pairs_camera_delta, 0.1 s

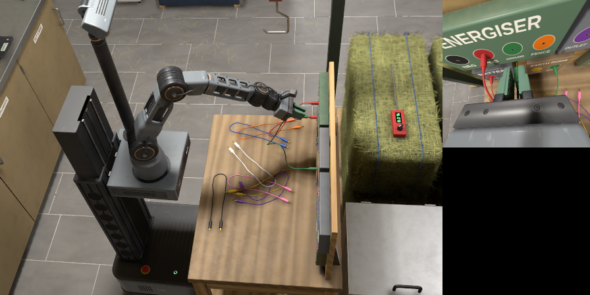R 305 -131 2016, 89 36 28, -14 79 -59, 12. Base. Camera 1812, -10 -60 -79

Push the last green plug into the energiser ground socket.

position x=+9 y=-2 z=-2 rotation rx=+0.4 ry=-0.5 rz=-0.9 grip=-12 | base forward=+0 left=+0 turn_left=+0.0
